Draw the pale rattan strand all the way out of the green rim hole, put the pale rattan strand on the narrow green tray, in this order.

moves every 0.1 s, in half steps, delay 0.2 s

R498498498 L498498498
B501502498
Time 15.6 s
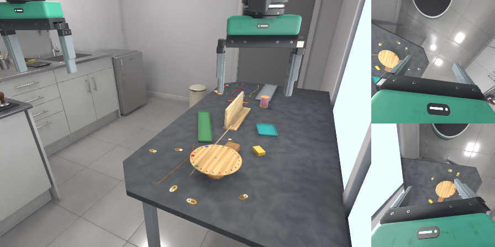C526 R532538350499600500402499517110e556416290 L427531370500600500401500517110e334478365

B502507491
R498498498 B505514482
L496500499 B508521474
B511527466
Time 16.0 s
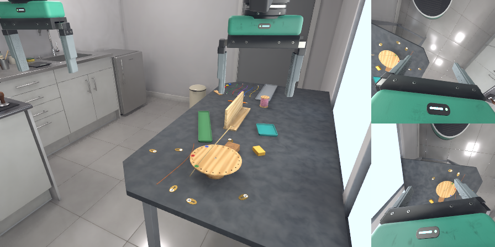C526 R533539349499600500402499519110e556416289 L428531371500600500402500519110e334478367

B513533457
B516540449
B518545442
B520549436
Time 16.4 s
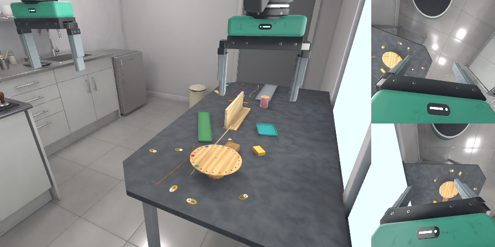C526 R532538345499600500405499530110e550416283 L430531378500600500404500529110e336478382

B523554430
B524557427
B526560423
B527562419
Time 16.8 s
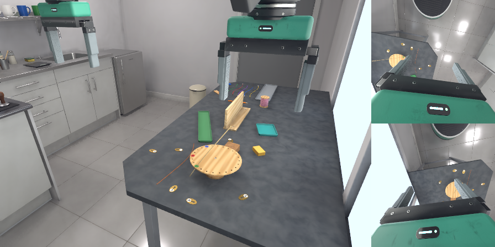C526 R530538336499600501412499548110e536416272 L437531388500600500412500547110e345478409

B528564416
B528565416
B529565415
B528564417
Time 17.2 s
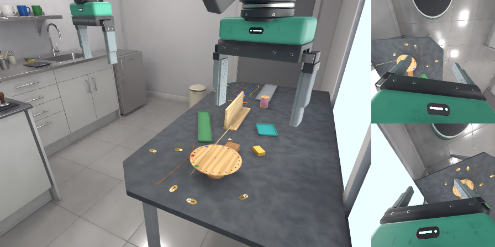C526 R526538326499600501426499567110e517416263 L448531399500600500426500567110e364478441

B527563418
B526560422
B525558425
B523554430
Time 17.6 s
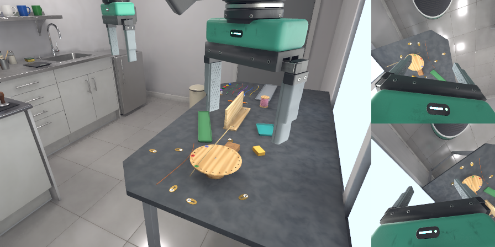C526 R518538317500600501447499585110e490416258 L463531409501600500447500585110e397478474

B521549436
B519545442
B516539449
B513534456
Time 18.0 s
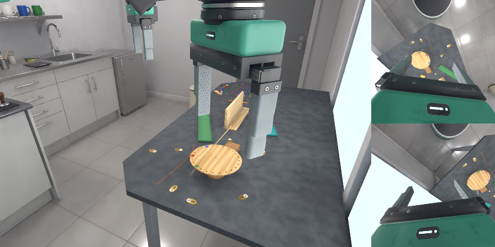C526 R512538313500600501464499593110e473416260 L475531413500600500464500593110e423478490

B510527466
B508521473
B505513482
B502507491
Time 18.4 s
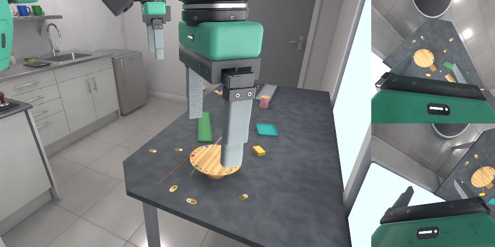C526 R508538310500600501474499597110e464416261 L481531414500600500474500596110e436478495

hold
hold
hold
hold
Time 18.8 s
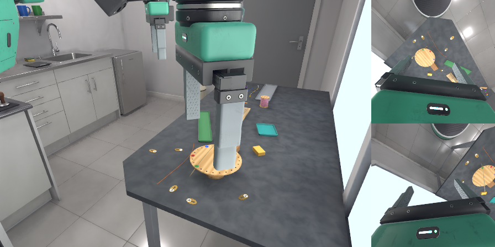C526 R507538309500600501476499597110e461416262 L483531413500600500476500597110e441478497

hold
L500504502498496502490
L504508501496490503480
L510516501493482505500
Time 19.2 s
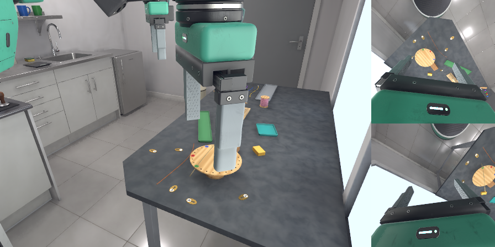C526 R507538309500600501476499597110e461416262 L483531413500600499475501597102e441478496

L516524500489474508490
L520532501487468510500
L522536501488466512490
L522538501486468512500
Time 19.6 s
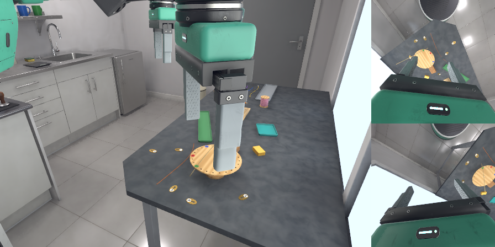C526 R507538309500600501476499597110e461416262 L486536413496600493461505592080e441481497

L520540499485468510490
L520542499487466510500
L520542497487466510490
L522544497485468510500
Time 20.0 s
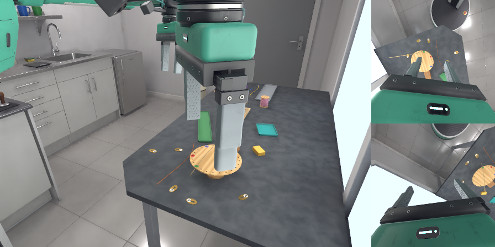C526 R507538309500600501476499597110e461416262 L491544413491598481439509579060e440488498

L522546497485468510490
L522546497488466512500
L522546497488466512500
L522548495487466510500
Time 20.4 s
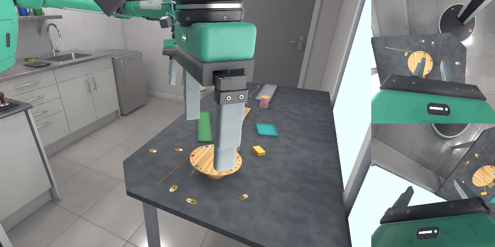C526 R507538309500600501476499597110e461416262 L496554413489594469421511561040e439496498

L520546495487468510500e497532494
L520546495485468510500e497530494
L519546493485466510500e493536495
L517546494487466510500e493540493
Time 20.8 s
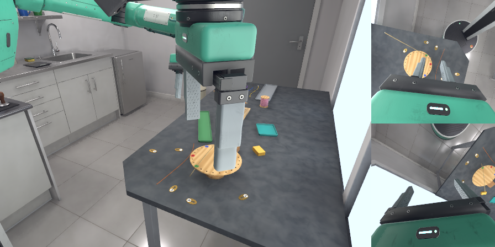C526 R507538309500600501476499597110e461416262 L502564412490590457408508539040e438503497

L517546492487468510500e495538491
L517546490487468510500
L517544490487466510500
L516542488485466510500
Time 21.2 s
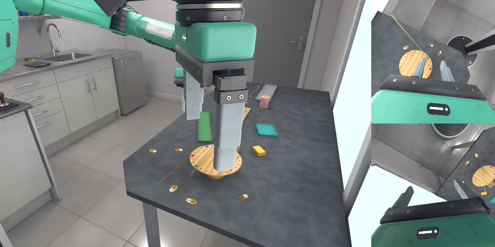C526 R507538309500600501476499597110e461416262 L506575411495584446401503515040e436511496

L514540488485468510500
L514540486487468510500
L514538484488466512500
L512536482488466512500
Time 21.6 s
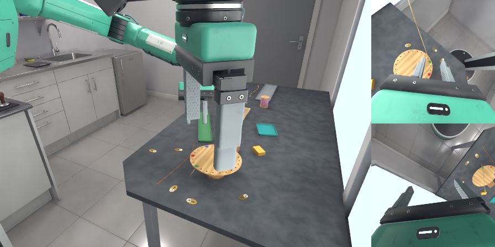C526 R507538309500600501476499597110e461416262 L510584408503578437401495490040e434519494

L510534482487466510500
L509530481487468510500
L507528481487472508500
L505524481493482505500
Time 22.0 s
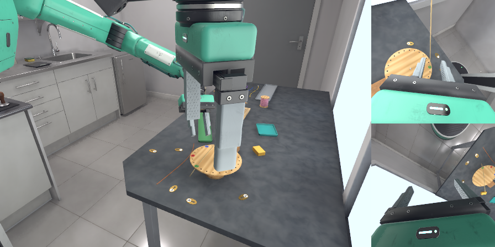C526 R507538309500600501476499597110e461416262 L513592404512572432407485467040e432526492

L504518483496492503500
L501510490
hold
hold
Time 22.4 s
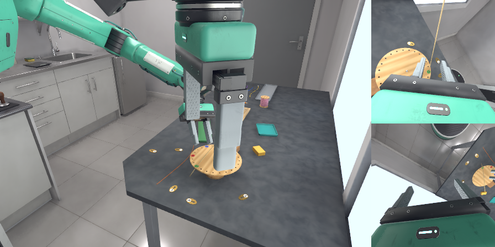C526 R507538309500600501476499597110e461416262 L515598401517569430412480458040e432530489

hold
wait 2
L496496501
hold
L496496501
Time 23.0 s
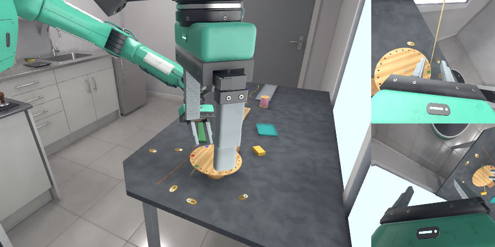C526 R507538309500600501476499597110e461416262 L515598401518569430412480458040e431531489

hold
hold
L501504496
L503512490500500500493
L505520481
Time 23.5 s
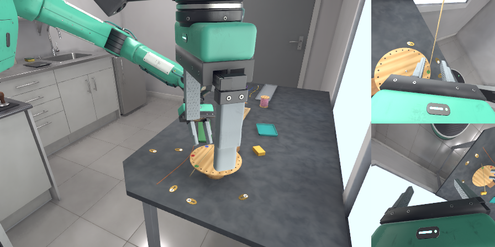C526 R507538309500600501476499597110e461416262 L514597401518569430412480458040e431530489

L507522477500500498494
L505522479
L502516484500500500493
L501510490
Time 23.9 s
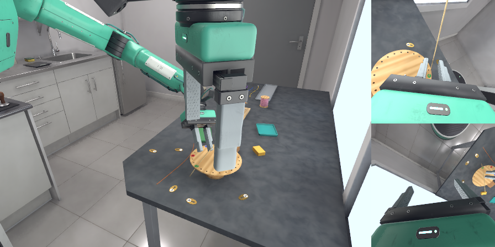C526 R507538309500600501476499597110e461416262 L516602397518569430411480458027e433533486

L499504494
L498502498
hold
L498498500502500500480
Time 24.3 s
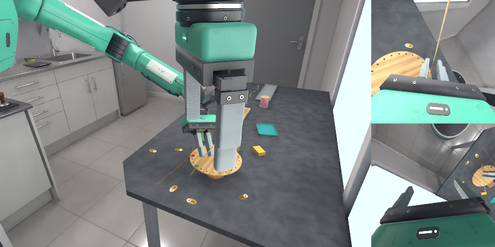C526 R507538309500600501476499597110e461416262 L517604394518569430411480458020e434535483

hold
hold
hold
L498496500
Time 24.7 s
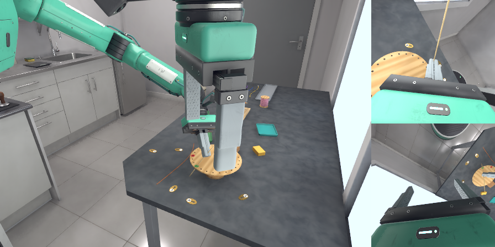C526 R507538309500600501476499597110e461416262 L517604394518570430411480458000e435535483

L501488496
L505476491
L510464486
L516454482
L519448477
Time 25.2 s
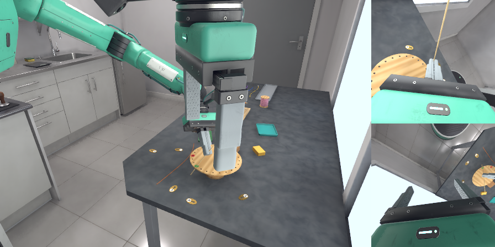C526 R507538309500600501476499597110e461416262 L518601393518570430411480458000e436533482

L519446477
L521442475e529470488
L521442477e528470486
L516454482e520478487
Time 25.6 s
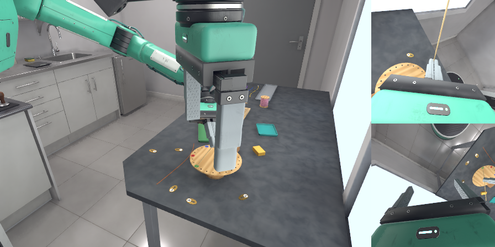C526 R507538309500600501476499597110e461416262 L523591388518570430411480458000e440529481

L510468488e515486490
L503484494
hold
hold
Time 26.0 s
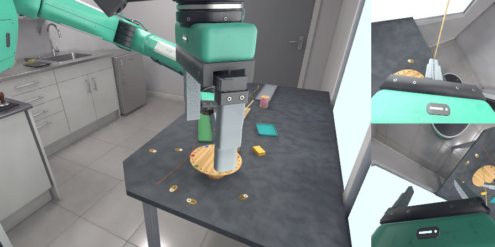C526 R507539309500600501476499597110e461416262 L526582385518570430411480458000e445523479

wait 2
L496500515502500500500
L496504531506502499500
L498508555510504499500
L497512577514508498500
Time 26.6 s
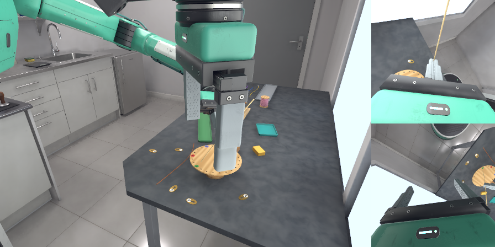C526 R507538309500600501476499597110e461416262 L526582386518570431411480458000e445523480

L496516600518508497500
L497520607520510497500
L498522613522510499500
L496522614524510499500
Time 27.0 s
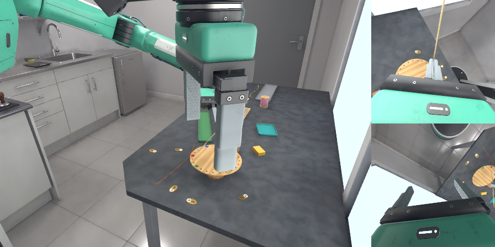C526 R507538309500600501476499597110e461416262 L526586404515577439409486460000e441519487

L496524612524510497500
L496526612522510497500
L498526613522510499500
L497526611522510499500
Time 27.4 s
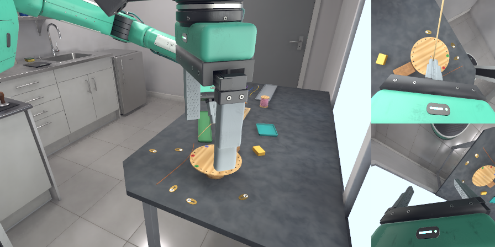C526 R507538309500600501476499597110e461416262 L525590425512586450407493465000e438517492

L497528611522510497500e499488508
L497530609524510497500
L499530609526510496500
L497534607526510498500
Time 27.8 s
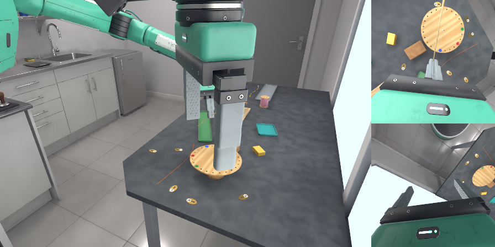C526 R507538309500600501476499597110e461416262 L525597449510592463404499472000e435514496

L497536609526510498500
L497538607528512496500
L498540603528512496500
L498544599530512498500
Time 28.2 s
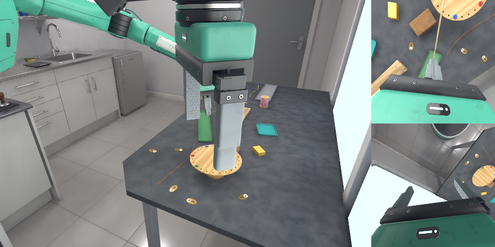C526 R507538309500600501476499597110e461416262 L524604473509598480402505480000e434513497

L497546593532514498500
L498550587534514495500
L498552571536514495500
L498552555534514495500
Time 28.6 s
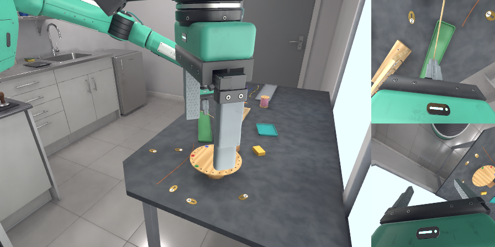C526 R507538309500600501476499597110e461416262 L524614494509600501401509491000e435516495

L499550533524510497500
L496548517516506498500
L499538504
L496526501
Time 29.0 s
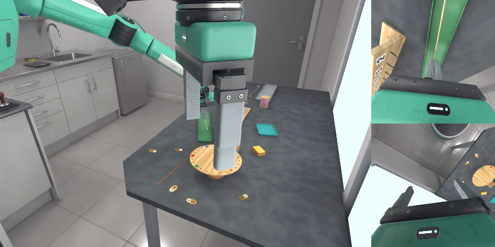C526 R507538309500600501476499597110e461416262 L524625507512597522401512502000e438521489

L498510500
L496502499
hold
hold
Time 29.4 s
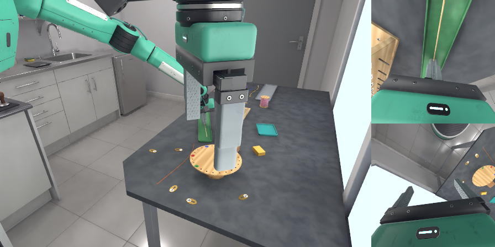C526 R507538309500600501476499597110e461416262 L524631508513596525401512504000e439526484

hold
L498496498
hold
L499496496
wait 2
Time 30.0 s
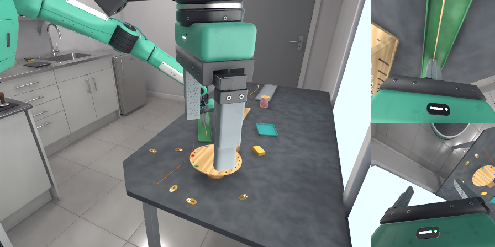C526 R507538309500600501476499597110e461416262 L524631508513596525401513504000e439526484

hold
hold
hold
L496496499
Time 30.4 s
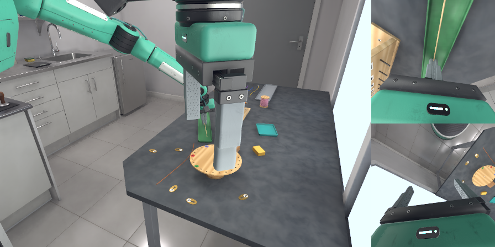C526 R507538309500600501476499597110e461416262 L524631507513596525401513504000e440526484

hold
hold
hold
hold
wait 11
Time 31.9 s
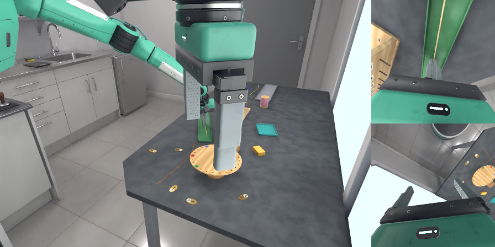C526 R507538309500600501476499597110e461416262 L524631507513596525401513504000e439526484

hold
hold
hold
hold
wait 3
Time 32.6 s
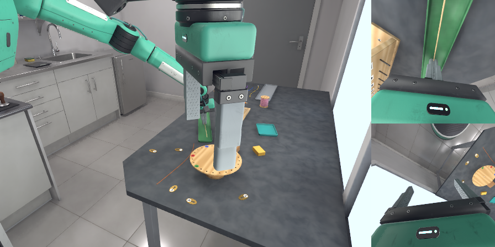C526 R507538309500600501476499597110e461416262 L524631507513596525401513504000e439526484

hold
hold
hold
hold
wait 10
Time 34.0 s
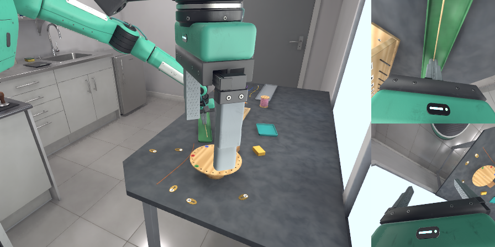C526 R507538309500600501476499597110e461416262 L524631507513596525401513504000e439526484

hold
hold
hold
hold
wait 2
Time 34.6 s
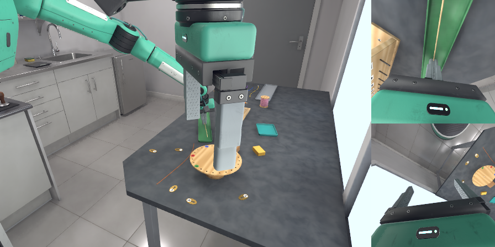C526 R507538309500600501476499597110e461416262 L524631507513596525401513504000e439526484

hold
hold
hold
hold
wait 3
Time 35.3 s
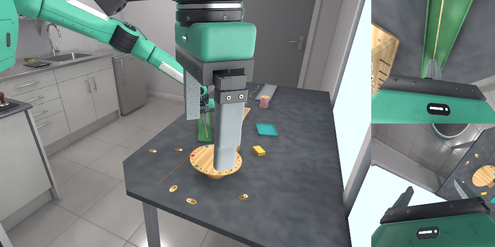C526 R507538309500600501476499597110e461416262 L524631507513596525401513504000e439526484

hold
hold
hold
hold
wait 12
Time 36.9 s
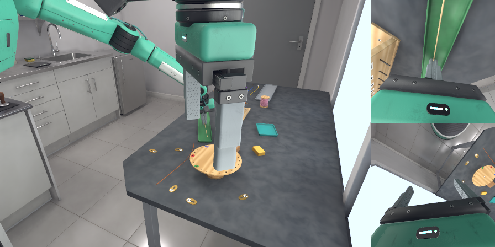C526 R507538309500600501476499597110e461416262 L524631507513596525401513504000e439526484

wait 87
L496498503502500500500
L497502506
L497502505502502502500
L498502500500502502515
L498498500500500500500
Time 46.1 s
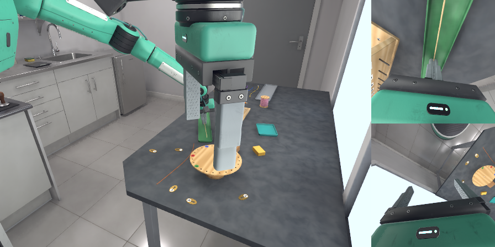C526 R507538309500600501476499597110e461416262 L524632508513596525401513504000e440526484

hold
hold
hold
L496486499
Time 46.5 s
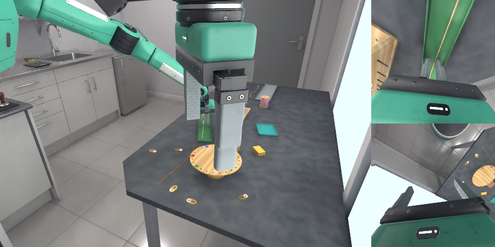C526 R507538309500600501476499597110e461416262 L524632508513596526401512504015e440527483

L496474499
L495452497
L491434493500500500534
L487416492
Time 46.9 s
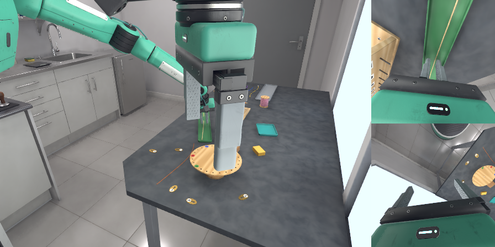C526 R507538309500600501476499597110e461416262 L524630508513596526401512504015e439525485

L482408488500500500540
L479412483500500500530
L479426481500500500519e486450532
L481448482
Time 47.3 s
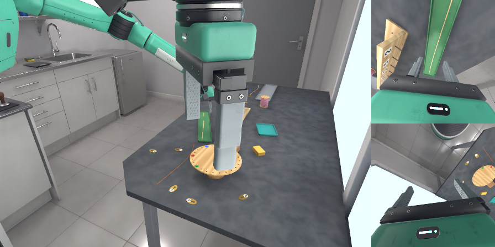C526 R507538309500600501476499597110e461416262 L522614506513596526401512505061e434513497

L488468488
L491486495
hold
hold
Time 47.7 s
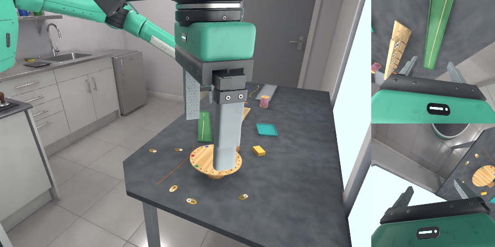C526 R507538309500600501476499597110e461416262 L519603503513596526401513505080e431504503

L498498498
hold
hold
hold
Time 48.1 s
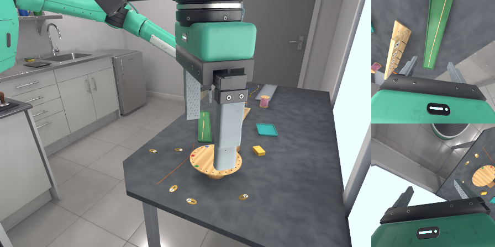C526 R507538309500600501476499597110e461416262 L518602503513596526401512505080e430504503

hold
hold
hold
hold
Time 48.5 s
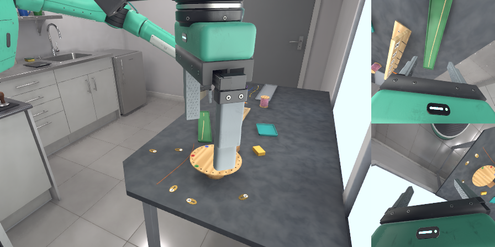C526 R507538309500600501476499597110e461416262 L518602503513596526401512505080e430504503

hold
hold
hold
hold
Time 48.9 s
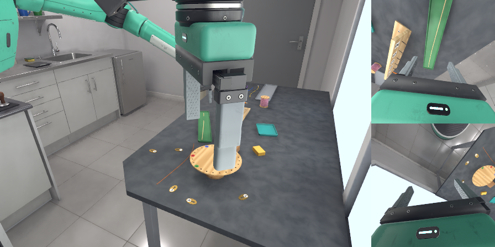C526 R507538309500600501476499597110e461416262 L518602503513596526401512505080e430504503

done
